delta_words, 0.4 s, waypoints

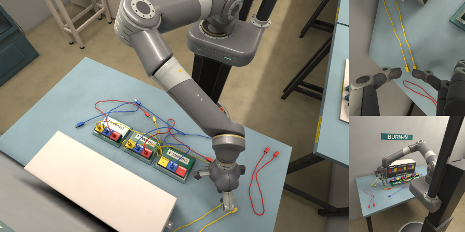R 180 733 75, 8 89 -45, -5 46 89, 23, tips 0 -24 158, 30 123 159, 0 22 160, -30 125 157. Base. Camera 839, 1 87 49, 100 -1 0

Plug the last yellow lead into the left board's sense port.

R right 39 down 16 near 34 tipaway 15 ccw 21 tipright 3 open 1t500500500i500503497m500500500r500500500 B500500500
